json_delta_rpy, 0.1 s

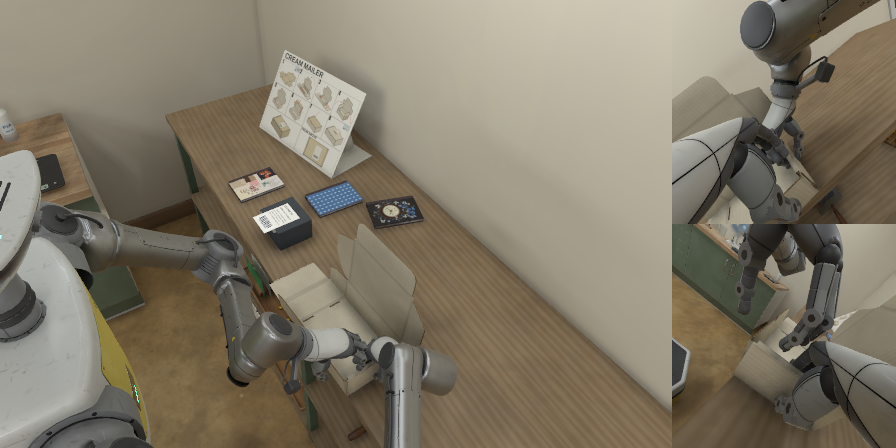R 581 -101 24, 0 12 -99, -6 99 12, 3, tips 18 45 131, 24 65 135, 6 65 134, -11 66 130. L 497 -87 99, 14 -2 -99, -98 15 -14, 59, tips 12 -13 134, 25 -88 135, 6 -88 135, -11 -89 131. Base. Camera 215 -528 1056, 37 61 -70, 85 -53 -1

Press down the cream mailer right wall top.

{"right": {"position": {"x": 0.1, "y": -0.2, "z": -0.8}, "rotation": {"roll": -1.6, "pitch": -0.2, "yaw": 0.0}, "grip": 0.01}}
